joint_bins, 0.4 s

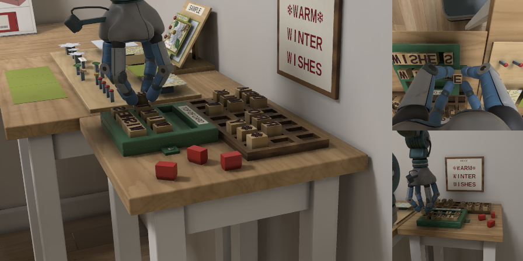R joints 30 -22 1 133 0 43 -48, 484 -119 55, 5 0 -100, 76 65 4, 30, tips 0 -24 158, 24 0 157, 0 24 157, -24 0 157. Torso joints 515. Base. Camera 155 -1108 337, 38 86 -33, 91 -41 -4

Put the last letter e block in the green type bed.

139 131 132 123 127 129 113 44 128 128 128 128 128 128 128 128 128 128 128 128 128 128 128 128
